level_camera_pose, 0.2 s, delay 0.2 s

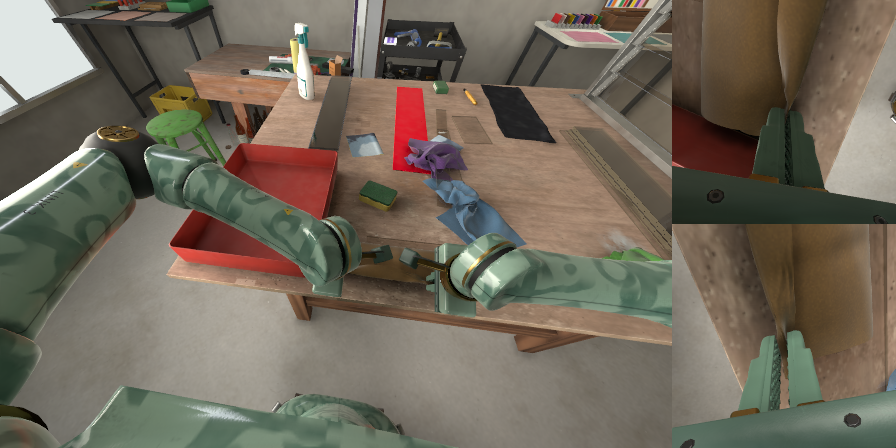R 201 449 196, 5 94 33, 13 -34 93, 8. L -2 449 228, 5 94 34, -14 35 -93, 2. Base. Head 8 52. Camera 490, 0 79 62, 100 0 0
R550612299505594533513466593008 L499612307505594534486535407002 B500500500 E500500

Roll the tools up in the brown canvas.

R550613297504595530514470594007 L499613306505595530486531406001
